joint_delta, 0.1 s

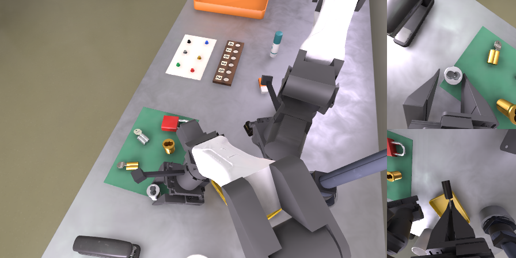R joints 78 -2 110 68 100 -39, 165 -71 111, 18 3 -98, -88 -45 -17, 1. L joints 52 21 115 38 122 -109, 384 91 26, 48 24 -84, 38 -92 -5, 50. Camera 212 270 662, 16 -51 -84, -97 -24 -4

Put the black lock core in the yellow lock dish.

R530566479470531525499 L512456483563500512500
